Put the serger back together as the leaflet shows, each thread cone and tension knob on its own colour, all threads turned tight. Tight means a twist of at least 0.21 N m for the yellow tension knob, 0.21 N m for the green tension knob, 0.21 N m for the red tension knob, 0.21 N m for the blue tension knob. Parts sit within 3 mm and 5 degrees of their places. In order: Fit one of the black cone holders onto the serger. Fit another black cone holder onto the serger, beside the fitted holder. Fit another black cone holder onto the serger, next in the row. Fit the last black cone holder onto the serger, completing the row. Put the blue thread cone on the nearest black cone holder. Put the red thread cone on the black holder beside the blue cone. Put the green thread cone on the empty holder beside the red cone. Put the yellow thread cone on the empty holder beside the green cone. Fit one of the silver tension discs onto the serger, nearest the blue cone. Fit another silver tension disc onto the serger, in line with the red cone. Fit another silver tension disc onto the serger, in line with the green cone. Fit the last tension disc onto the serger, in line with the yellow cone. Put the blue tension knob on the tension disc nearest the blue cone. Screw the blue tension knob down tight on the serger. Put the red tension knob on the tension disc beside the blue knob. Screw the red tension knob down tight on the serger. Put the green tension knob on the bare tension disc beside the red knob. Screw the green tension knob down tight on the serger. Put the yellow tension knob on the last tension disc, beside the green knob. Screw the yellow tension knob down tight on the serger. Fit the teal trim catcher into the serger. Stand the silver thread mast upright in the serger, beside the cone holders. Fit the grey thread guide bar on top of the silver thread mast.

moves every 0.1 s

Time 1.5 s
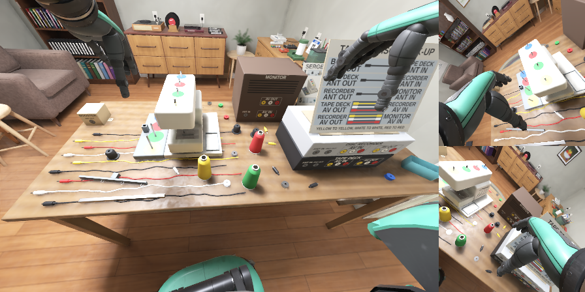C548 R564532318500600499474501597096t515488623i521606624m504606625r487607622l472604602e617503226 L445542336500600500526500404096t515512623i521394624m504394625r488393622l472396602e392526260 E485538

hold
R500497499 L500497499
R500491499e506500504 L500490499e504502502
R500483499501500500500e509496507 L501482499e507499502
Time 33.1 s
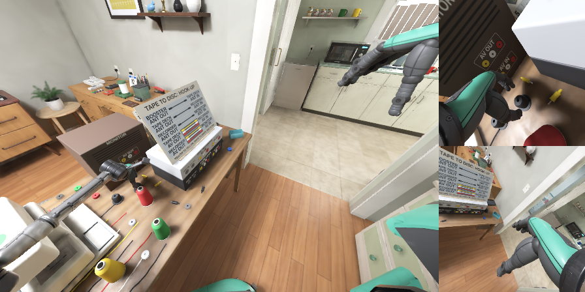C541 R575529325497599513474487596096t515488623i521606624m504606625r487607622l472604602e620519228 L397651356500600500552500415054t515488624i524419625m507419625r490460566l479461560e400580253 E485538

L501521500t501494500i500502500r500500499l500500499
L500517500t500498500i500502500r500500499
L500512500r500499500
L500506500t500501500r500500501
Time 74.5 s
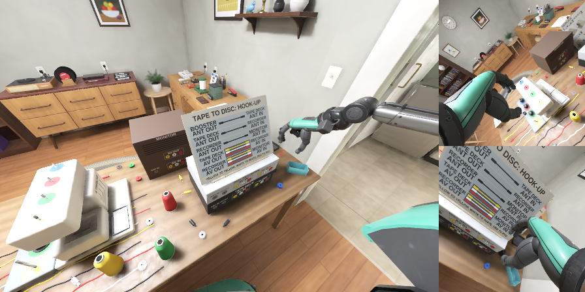C541 R563587352497600506445493583054t515512624i524581625m506581625r490540566l479539560e622529258 L380529273497599512526513404044t515483624i524424625m506424625r490460566l478461559e393515165 E485538

hold
hold
R500499501
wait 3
B501497500
B503487500
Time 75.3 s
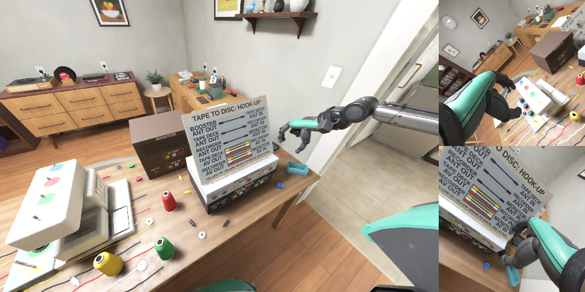C541 R564587352497600506445493583054t515512624i524581625m506581625r490540566l479539560e622529259 L380529273497599512526513404044t515483624i524424625m506424625r490460566l478461559e393515166 E485538

B505472500
B507461499
B509456498
B509457498
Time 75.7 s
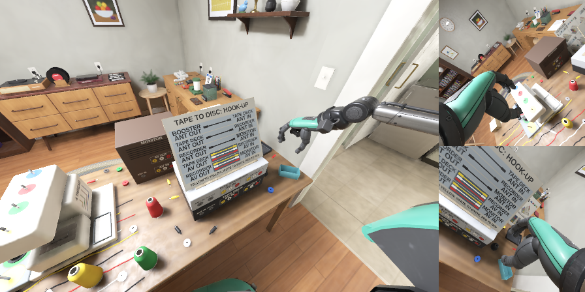C541 R563588352496600506445493583054t515512624i524581625m506581625r490540566l479539560e618529257 L380529273496599512526513404044t515483624i524424625m506424625r490460566l478461559e390515164 E485538

B507465499
B504480499
hold
hold
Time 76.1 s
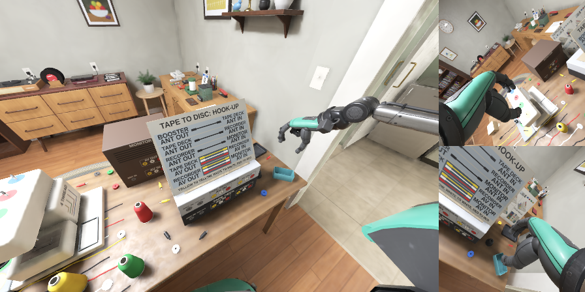C541 R563588352496600505445493583054t515512624i524581625m506581625r490540566l479539560e620529257 L380528273496599512526513404044t515483624i524424625m506424625r490460566l478461559e391515165 E485538

hold
hold
hold
hold
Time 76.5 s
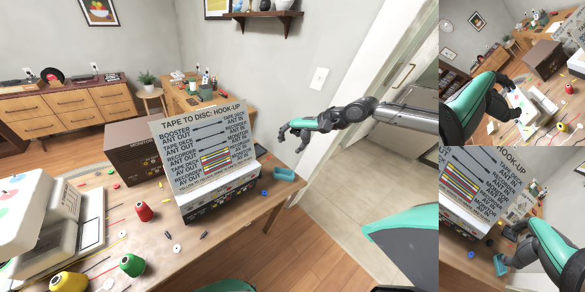C541 R563587352496600505445493583054t515512624i524581625m506581625r490540566l479539560e621529258 L380529273496599512526513404044t515483624i524424625m506424625r490460566l478461559e392515165 E485538

hold
hold
R496506503500499500500
R496517508500497500500
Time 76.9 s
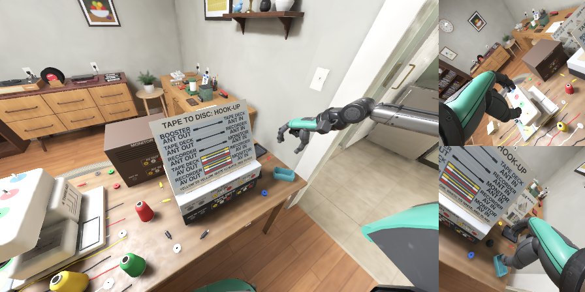C541 R563589354496600506444493583054t515512624i524581625m506581625r490540566l479539560e622530260 L380529273497599512526513404044t515483624i524424625m506424625r490460566l478461559e393515166 E485538

R495530514499495499500
R493540519499494499500
R490546522499493499500
R489549522499493499500
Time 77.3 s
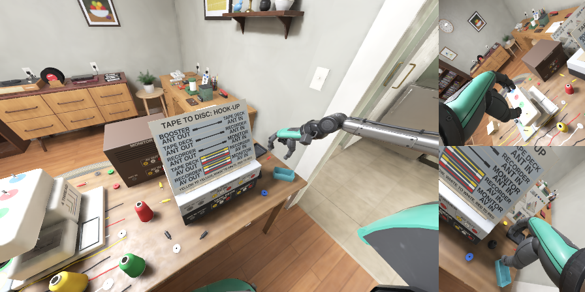C541 R559606361497600503437496577054t515512624i524581625m506581625r490540566l479539560e618538269 L380529273497599512526513404044t515483624i524424625m506424625r490460566l478461559e393515165 E485538

R488549523499493499500
R488549523500493498500
R489550523500492498500
R489550523500492499500
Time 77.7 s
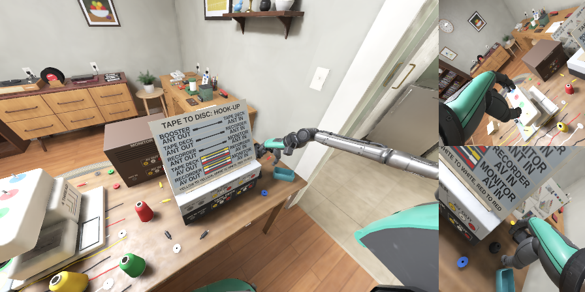C541 R555627371499600501428498570054t515512624i524581625m506581625r490540566l479539560e610552282 L380529273497599512526513404044t515483624i524424625m506424625r490460566l478461559e393515165 E485538

R490547522499493499500
R490543520500494499500
R492533516500495499500e474519518
R495522511500496499500
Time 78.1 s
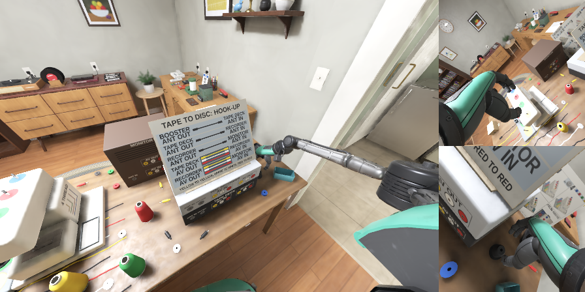C541 R551643377499600499423500564054t515512624i524581625m506581625r490540566l479539560e598564291 L380529273497599512526513404044t515483624i524424625m506424625r490460566l478461559e393515165 E485538

R498510506
hold
hold
hold
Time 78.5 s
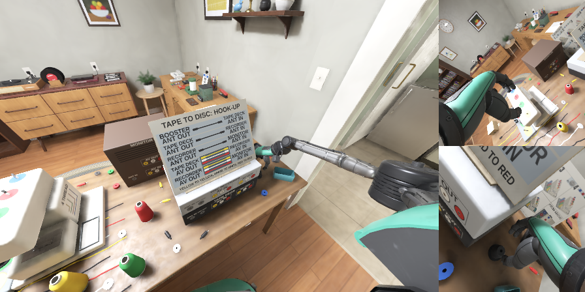C541 R551646379500600500422500563054t515512624i524581625m506581625r490540566l479539560e595565293 L380529273497599512526513404044t515483624i524424625m506424625r490460566l478461559e393515165 E485538

hold
hold
R501500500
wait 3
R502504498
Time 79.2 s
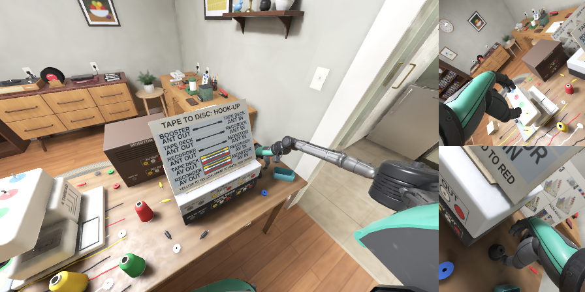C541 R551646379500600500422500563054t515512624i524581625m506581625r490540566l479539560e596565293 L380529273497599512526513404044t515483624i524424625m506424625r490460566l478461559e393515165 E485538

R504510496
R504517495
R503520496t500503500i500497500m500497500
R502521498t500507500r500500499
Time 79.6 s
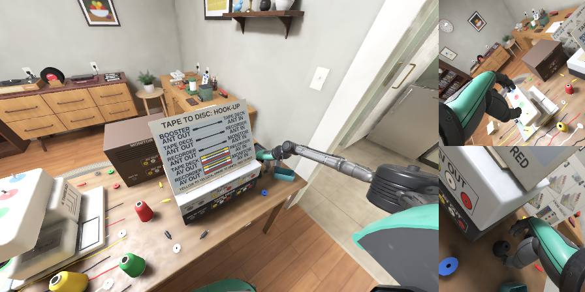C541 R552652377500600500422500563053t515513624i524580625m506581625r490540566l479539560e594568292 L380529273497599512526513404044t515483624i524424625m506424625r490460566l478461559e393515165 E485538

R501517500t500503500i500498500m500498500r499500500
R500512500t500507499i500496500m500496499r500500499l500500499
R500507500t500498500i501500500m501500500r500500501l501500500
Rt500498500i500501500
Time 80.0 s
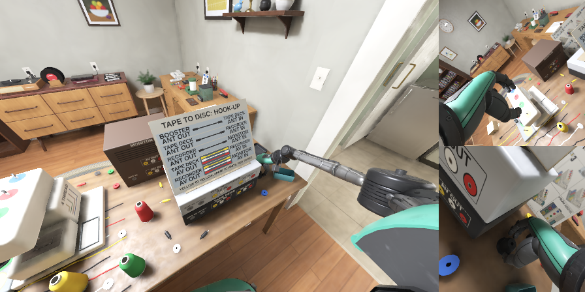C541 R553658377500600500422500563043t515519624i524577625m506577625r490540566l479539559e592571292 L380529273497599512526513404044t515483624i524424625m506424625r490460566l478461559e393515165 E485538

Rm500502500
hold
R500500500
Rt500503500i500497500m500498500
Rt500505500i500495500m500496500
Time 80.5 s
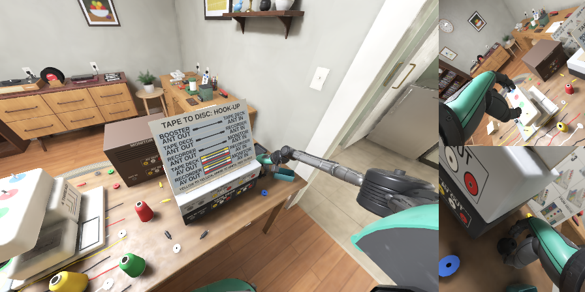C541 R552658377500600500422500563046t515517624i524577625m506578625r490540567l479539560e592571292 L380529273497599512526513404044t515483624i524424625m506424625r490460566l478461559e393515165 E485538

Rt500505500i500495500m500496500
Rt500504500i500495500m500496500
Rt500504500i500495500m500496500
Rt500504500i500495500m500496500
